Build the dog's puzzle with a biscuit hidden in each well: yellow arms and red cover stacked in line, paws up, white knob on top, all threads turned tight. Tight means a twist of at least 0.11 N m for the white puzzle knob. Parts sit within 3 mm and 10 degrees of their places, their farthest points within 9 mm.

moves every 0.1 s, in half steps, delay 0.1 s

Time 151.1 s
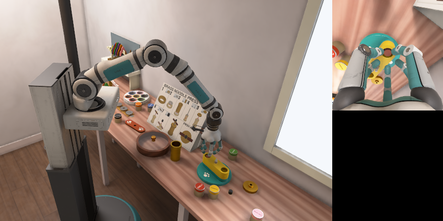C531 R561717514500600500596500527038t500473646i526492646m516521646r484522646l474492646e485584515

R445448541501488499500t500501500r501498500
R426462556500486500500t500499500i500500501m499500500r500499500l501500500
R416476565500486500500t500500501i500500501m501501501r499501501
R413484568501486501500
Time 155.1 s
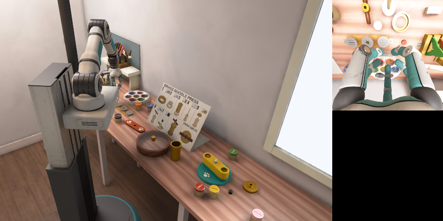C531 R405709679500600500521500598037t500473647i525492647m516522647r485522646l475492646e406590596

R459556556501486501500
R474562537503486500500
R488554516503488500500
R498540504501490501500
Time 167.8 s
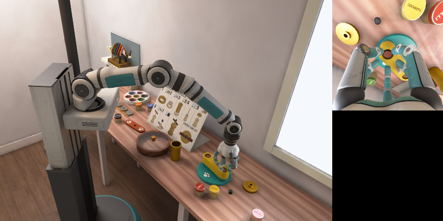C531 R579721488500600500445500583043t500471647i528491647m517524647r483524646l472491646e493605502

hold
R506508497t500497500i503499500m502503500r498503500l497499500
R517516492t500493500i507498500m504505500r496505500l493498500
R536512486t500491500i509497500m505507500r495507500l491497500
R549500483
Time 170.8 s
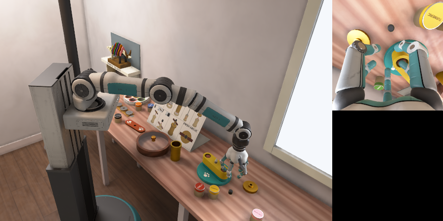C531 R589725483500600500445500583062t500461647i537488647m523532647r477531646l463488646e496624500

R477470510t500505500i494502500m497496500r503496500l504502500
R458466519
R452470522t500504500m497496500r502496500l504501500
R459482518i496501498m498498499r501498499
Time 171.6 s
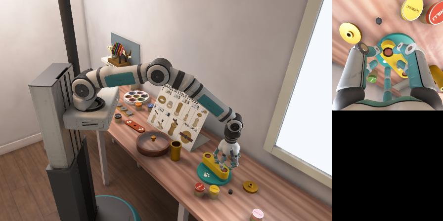C531 R579718488500600500445500583051t500467647i532490646m519527646r480527647l468489646e492603502

R497498500r501499499l501501500
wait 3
Rt500496502i507498502m503504502r497504502l493498503
Rt500479505i526492505m509513503r491513503l476492506
Rt500462505i554482499m520528505r478530505l441480497
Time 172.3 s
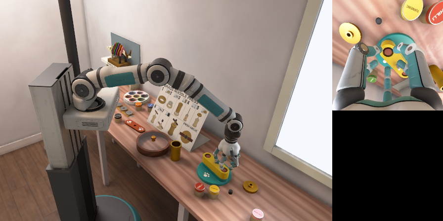C531 R579718488500600500445500583054t500464648i535489648m521529647r479528647l465489648e492603502

Rt500458500i570477483m523532502r475535502l433478485
Rt500469497i554482479m520528498r480527498l452484483
Rt500480495r490514497l476493487
Rt500489497i512496491m509512496r491512496l488496491
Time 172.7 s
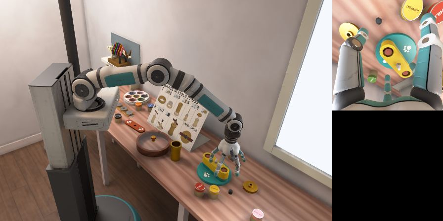C531 R579718488500600500445500583141t500419650i604466637m545562650r454563650l399467639e492603502

Rt500494498i506498495m507509497l490497492
Rt500497499
Rt500501499m501501499r499502499
R496488498t500507499i501500499m497497499r502497499
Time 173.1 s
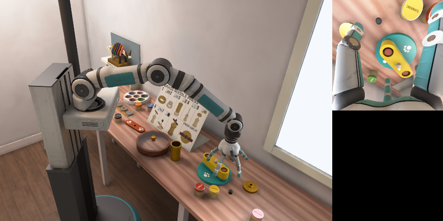C531 R579718488500600500445500583158t500410647i612463630m553572647r447572647l388464630e492603502

R496474498t500510500m495493500r504494500
R483460508500496500500t500511500m494492500r506492500
R464454519500488500500t500509500m494492500r506492500
R440458535500480500500t500507500m494492500r506492500
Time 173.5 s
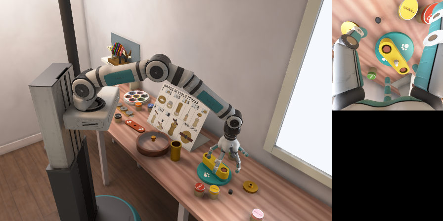C531 R577712489500600500443500582142t500422647i613463629m546564647r453565647l388464630e491599502

R418470547500474500500t500505500m494491500r506492500
R405482553500470500500t500504500m494491500r506492500
R402488556501470501500t500505500m494491500r506492500
R401494554500470503500t500507500m493491500r506492500
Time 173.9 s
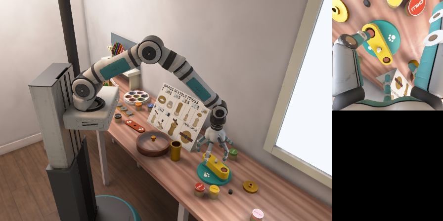C531 R560707499501600500428501569121t500429647i613463629m539554647r460555647l388464630e483581507

R401498554500470503500t500508500m493491500r506492500
R401498554501470501500t500508500m493491500r506491500
R402498556501470501500t500508500m493491500r506491500
R402498556500470500500t500508500m493490500r507491500
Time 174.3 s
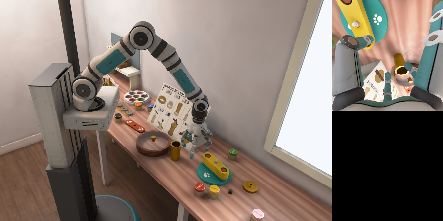C531 R539706511500600500414500552097t500439647i613463629m531543647r467545647l388464630e473568513

R404498557500470500500t500507500m497496500r507491500
R405498559501470501500t500508500m497496500r503496500
R406500560501470501500t500510500m498497500r503496500
R410500565501470501500t500511500
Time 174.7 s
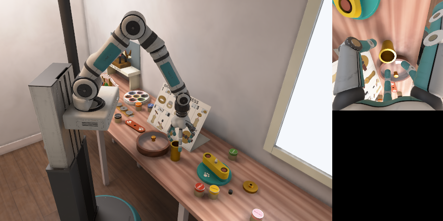C531 R519706524500600500405500531079t500448647i613463629m526537647r473537647l388464630e464559519

R413498568501470501500t500501499i498500502m498497499r503496499l501500501
R416498571500470500500t500501500i500499500m500499500r501499500l500500499
R417498575500470500500t500502500i501500500
R419498578501470501500
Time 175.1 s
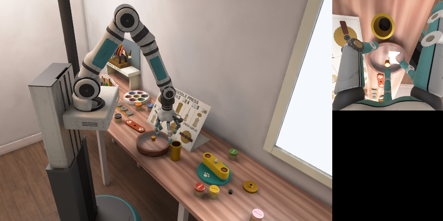C531 R501706539500600499400500509071t500454647i613463629m525534647r475534647l388464630e456554527

R424498580501470501500l496499496
R426498583501470501500l496499496
R428500584501470501500
R430498587501472501500r500500499l496499496
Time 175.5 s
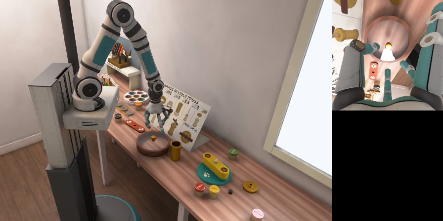C531 R483706559500600499401500484069t500457647i612464630m525534647r475535647l390464632e446551538

R433498587503472500500
R433498587503470500500
R432500589501470501500
R433504590501470501500
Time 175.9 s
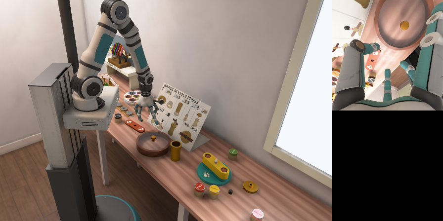C531 R469706578501600499407500463069t500457647i612464630m525534647r475534646l389464631e439551547

R435510589501470501500
R436524584501470501500
R439538582501470501500
R451552565501472501500
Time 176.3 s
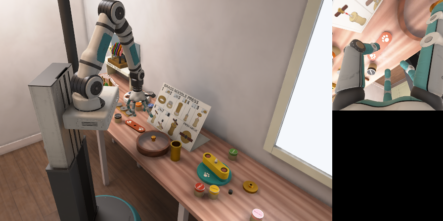C531 R455711596501600499418500443069t500457647i612464630m525534647r475535646l389464631e434556560

R465564545501472501500
R482560525503474500500
R494548508503478500500
R500528500501486501500
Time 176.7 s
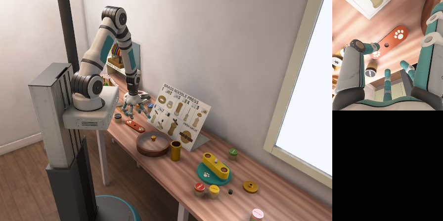C531 R451724603501600499431500428069t500457647i612464630m525534647r475535646l389464631e435565572

hold
hold
R499500499
R499500499
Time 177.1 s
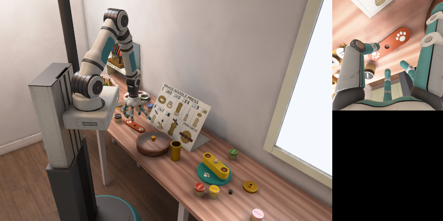C531 R451725603500600499432499426069t500457647i612464630m525534647r475535646l389464631e436566573

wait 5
R500498497
hold
R500500497
hold
hold
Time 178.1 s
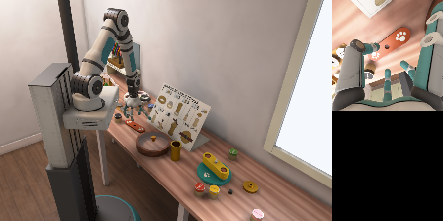C531 R451725603500600499432499427069t500457647i612464630m525534647r475535646l389464631e436566573

R500520497
R500544497
R499560499
R499562499
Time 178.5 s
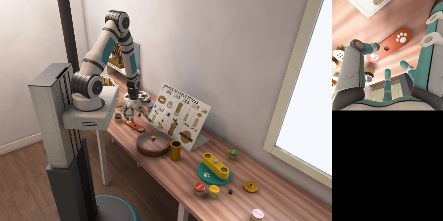C531 R451732603500600499432499427069t500457647i612464630m525534647r475535646l389464631e439573578

R500552497
R500540497
R499526499
R497516497
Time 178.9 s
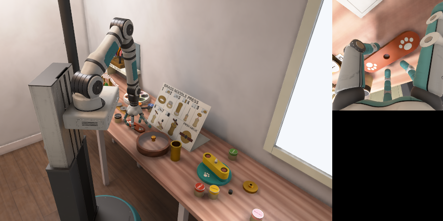C531 R451742603500600499432499427069t500457647i612464630m525534647r475535646l389464631e441581583

R499506499
hold
hold
hold
Rt500504500m497497500r502498500l498499498
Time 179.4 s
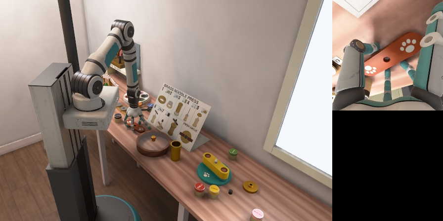C531 R451744603500600499432499427069t500457647i612464630m525534647r475535646l389464631e442582584

Rt500507500m495494500r504495500
Rt500510500m494492500r505492500
Rt500511500m494491500r506491500
Rt500501499m499498499r500499500
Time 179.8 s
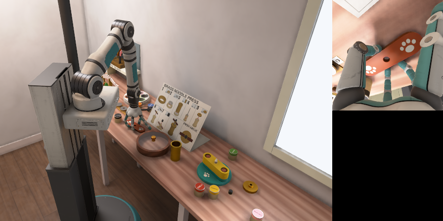C531 R451744603500600499432499427056t500464648i612464630m521529648r479530647l389464631e442581584

Rt500507497i499500500m496494497r502496498l500500499
Rt500513493i496501503m493490494r506492495l503501502
Rt500518493i494502505m491487494r508489495l506502505
R500494497t500517493i494502505l505502504
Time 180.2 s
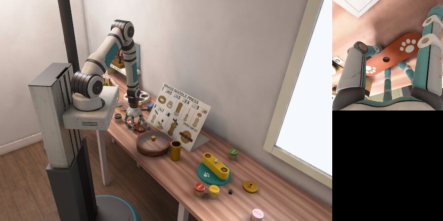C531 R451744603500600499432499427054t500465646i607465634m520529646r480529646l393466635e442582584

R500486497i496501503m493487495r507489496l504501503
R500468497i498501502m493486495
R499448496i499500501r506489496l501500500
R500434494501506499500
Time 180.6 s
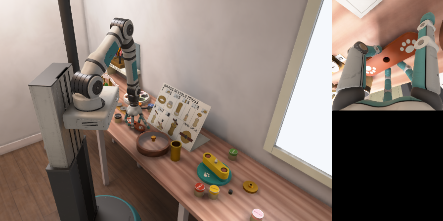C531 R451740603500600499432500427053t500465646i600467640m519529646r480529646l401468640e441579582

R503430492501514499500
R508430488500524500500
R512430484499534501500
R517432477500538500500
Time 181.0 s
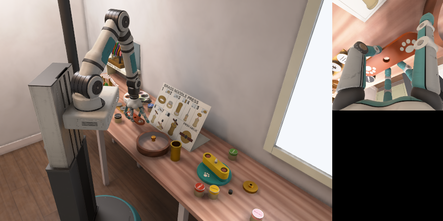C531 R452725601500600500423500436053t500465646i599468640m519529647r480529646l405469643e438567573

R521436470500540500500m494486494r505488495
R526444463500540500500
R531450456500538500500
R537458451500538500500
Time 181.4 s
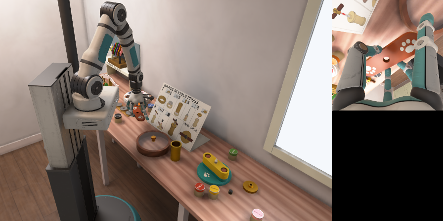C531 R457712594500600500408500461053t500465646i599468640m519528646r480529646l405469643e436557561

R538468447499540501500
R541478444499540501500
R541484441500538500500m495486494r504488496
R544490441499538499500
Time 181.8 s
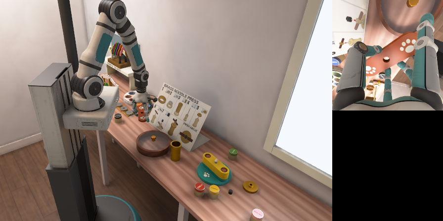C531 R466706583499600500401499489053t500465646i599468640m519528646r480528646l405469643e437552550

R544494441499538499500
R543498440499540499500
R543498440500540500500
R543498440500538500500t500517493m496485495
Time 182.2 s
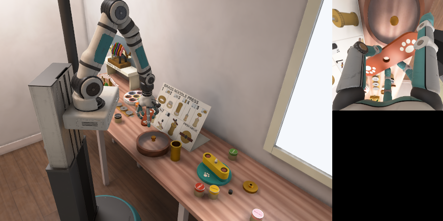C531 R476705569500600500402499522053t500465646i599468640m520528646r480528646l405469643e442551542

R544498441499538499500
R544500441499540499500
R544500441499540499500
R545498443499538499500
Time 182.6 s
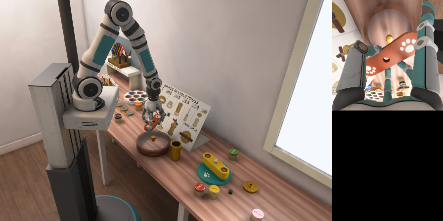C531 R486706557500600500413500549053t500465646i599468640m520528646r480528646l405469643e447551536

R548496446500538500500
R549498447500538500500
R549498447499538499500
R551498449499540499500
